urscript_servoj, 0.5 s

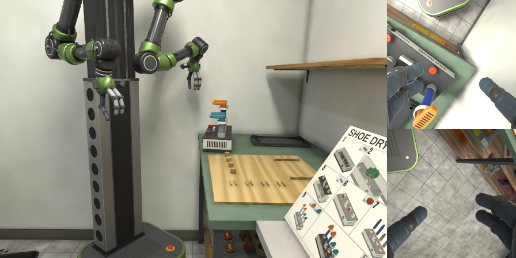R joints -1 -46 139 0 -111 1, 198 -219 239, 37 0 -93, 93 0 37, 60, tips 0 -39 145, 12 38 146, -12 38 146. L joints 77 -29 143 -40 -101 -114, 55 426 313, 0 0 -100, -91 41 0, 69, tips 0 44 145, 12 -42 146, -12 -43 146. Torso joints 838. Base. Camera 1068 -802 396, -62 76 -21, 77 64 1
servoj([-0.0129, -0.7988, 2.4229, 0.0049, -1.9422, 0.0135]) # right
rq_move(134) # right
set_thumb([0.000, -0.039, 0.145]) # right
set_index([0.012, 0.038, 0.146]) # right
set_middle([-0.012, 0.038, 0.146]) # right
servoj([1.3483, -0.5087, 2.4891, -0.6963, -1.7559, -1.9833]) # left
rq_move(115) # left
set_thumb([0.000, 0.044, 0.145]) # left
set_index([0.012, -0.042, 0.146]) # left
set_middle([-0.012, -0.043, 0.146]) # left
set_torso([0.838])
set_base([0.000, 0.000, 0.0000])

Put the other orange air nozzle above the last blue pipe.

halt
